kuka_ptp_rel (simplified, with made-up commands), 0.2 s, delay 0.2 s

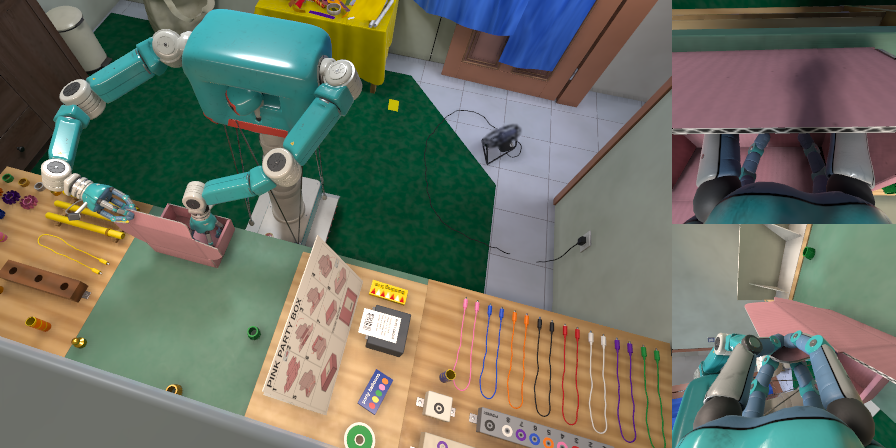R joints 55 58 -46 76 -43 64 -44, 551 -213 275, 11 91 -40, -53 -29 -80, 1, tips 0 -7 123, 7 0 122, 0 7 123, -7 0 123. L joints 76 -4 -84 53 -116 69 -151, 472 -89 21, 22 -1 -97, -66 73 -16, 53, tips 0 33 123, 33 0 123, 0 -33 123, -33 0 124. Torso joints 471. Base. Camera 933 481 1253, -45 -11 -88, -25 97 1

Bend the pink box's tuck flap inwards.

R: PTP_REL {A1 -4.35, A2 1.16, A3 2.97, A4 5.17, A5 -1.78, A6 -5.39, A7 -6.66}
R: GRIP(0.0)
L: PTP_REL {A1 0.00, A2 0.05, A3 0.00, A4 0.09, A5 -0.02, A6 0.01, A7 0.05}
L: GRIP(62.5)
